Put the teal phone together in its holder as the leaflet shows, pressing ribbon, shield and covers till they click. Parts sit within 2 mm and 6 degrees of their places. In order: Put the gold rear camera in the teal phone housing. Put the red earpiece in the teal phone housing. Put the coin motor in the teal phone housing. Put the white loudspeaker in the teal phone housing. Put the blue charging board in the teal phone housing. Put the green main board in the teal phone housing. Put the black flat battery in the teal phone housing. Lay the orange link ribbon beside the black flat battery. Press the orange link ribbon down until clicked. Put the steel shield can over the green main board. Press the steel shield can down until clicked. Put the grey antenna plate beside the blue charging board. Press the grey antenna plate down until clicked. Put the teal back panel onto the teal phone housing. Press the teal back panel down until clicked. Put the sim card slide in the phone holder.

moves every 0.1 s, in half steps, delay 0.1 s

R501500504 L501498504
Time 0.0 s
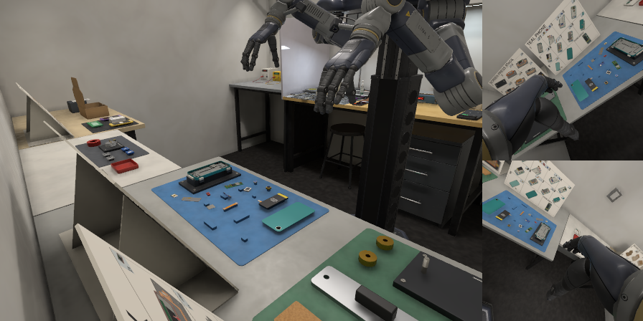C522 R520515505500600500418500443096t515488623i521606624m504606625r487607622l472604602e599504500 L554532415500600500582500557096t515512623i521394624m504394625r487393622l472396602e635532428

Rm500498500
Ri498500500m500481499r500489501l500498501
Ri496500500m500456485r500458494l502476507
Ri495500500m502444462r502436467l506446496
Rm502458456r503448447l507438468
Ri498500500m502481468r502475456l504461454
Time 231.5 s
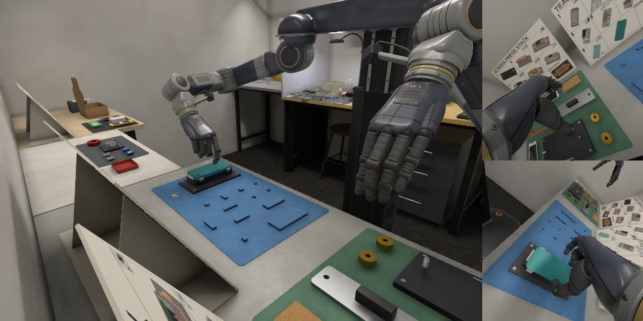C522 R471577450501600499563498423041t515509617i515585618m507544573r490540565l478539559e486529537 L552546348500600500578500563096t515512623i521394624m504394625r487393622l472396602e623554356

R502506500t501512489i501488489
R502510500i501490492
R502510502t501509496i501491498
R500510502500502502500t501510499i501488500
R500512500t501509500i501489500
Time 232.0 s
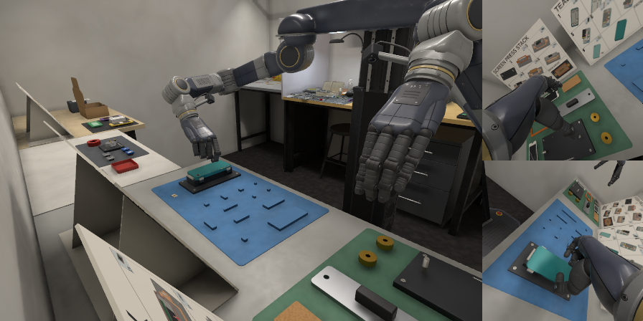C522 R471579450501600499563498423020t516522607i517571608m507544574r490540566l479539560e486530536 L552546348500600500578500563096t515512623i521394624m504394625r487393622l472396602e623554356

R502512500i501494500
R502510500t501505500i501497500
R500508500t500497499i501497498
R500508500502500502500t500503497i501490495m500500498r500500498l500500498
R500506502t500502500i499500500m499500500r499500500l499500500
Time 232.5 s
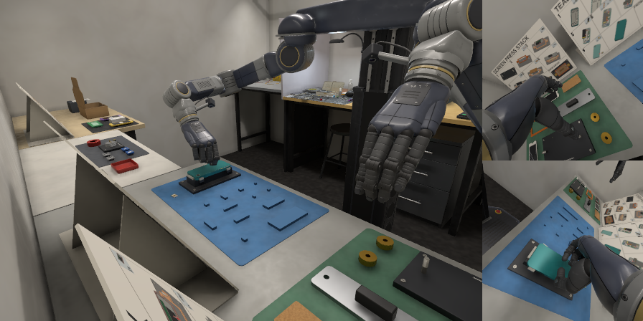C522 R471582450501600499563498422007t517530607i518561608m507544574r490540566l479539560e486532536 L552546348500600500578500563096t515512623i521394624m504394625r487393622l472396602e623554356

R502504502t500503501l500500501
R502504502t501500500i499502501m500500501r500500501l500500501
R502504500t500501500i499502501m500500501
R500504500i500501500
hold
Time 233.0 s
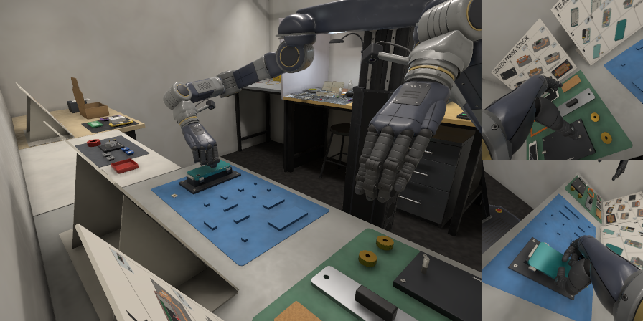C522 R471584450500600500563500422004t518532606i518560607m506544574r490540566l479539560e486533536 L552546348500600500578500563096t515512623i521394624m504394625r487393622l472396602e623554356

R502502502
R502502502
R502504500
R502506500
R502508500
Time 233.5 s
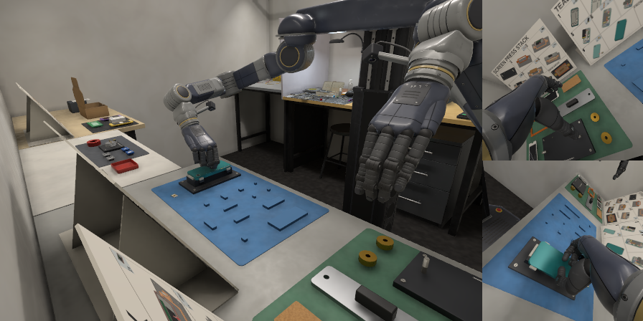C522 R471584450500600500563500422004t517533606i518561607m506544574r490540566l479539560e487533536 L552546348500600500578500563096t515512623i521394624m504394625r487393622l472396602e623554356

R500510502
R500510502e497498496
R500514502
R500518502t500499501i499501502
R500520502
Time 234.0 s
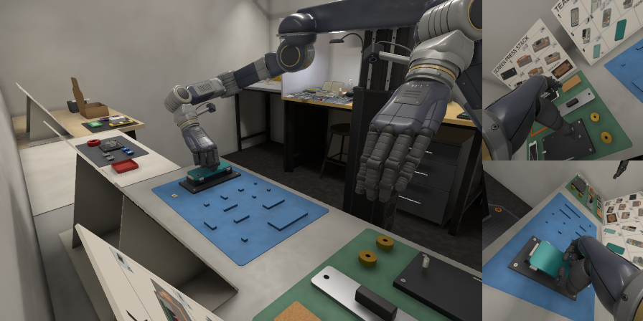C522 R471586449500600499563499422004t517533605i518561606m506544574r490540566l479539560e487533536 L553546348500600500578500563096t515512623i521394624m504394625r487393622l472396602e623554356

R500524502t501501501i500500501m500500499
R500526502t501505499i501497500m500500497r500500498l500500498
R500526502t501508498i501494499r500500497l501500497
Rt501510497i501492498m500500497
Rm500500497r500500497l501501497
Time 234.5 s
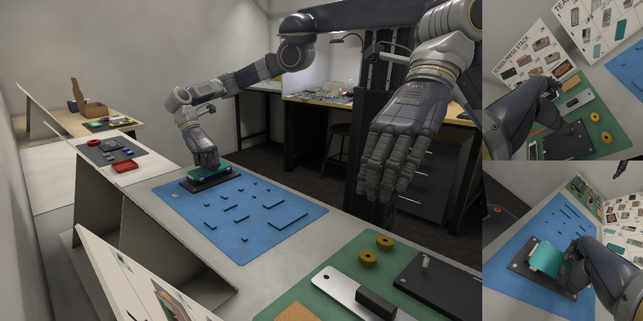C522 R471586449500600499562499422000t518536603i519559604m506544572r490540564l479539558e487534535 L553547348500600500578500563096t515512623i521394624m504394625r487393622l472396602e623554356

Rt501503500i500496501m500500497r500500497
R496516511t500499502i500498503m500500497l500500498
R496508511t500497503i500500504m500500497r500500497l500500498
R496498511t500495503i499501504m500500497l500500498
R497490508t500494503i499502504m500500497r500501497l500501498
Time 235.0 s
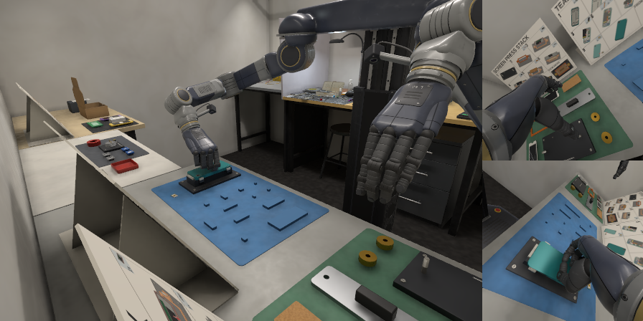C522 R471586449501600499563499422000t518541603i519556604m506544567r490540560l479540554e487534535 L553547348500600500578500563096t515512623i521394624m504394625r487393622l472396602e623554356

R499480506i499502502m500501498r500501499
R500470502t499494502i499504502m500500508r500500507l500499506
R502470500e492480499
R504472499
R502478502
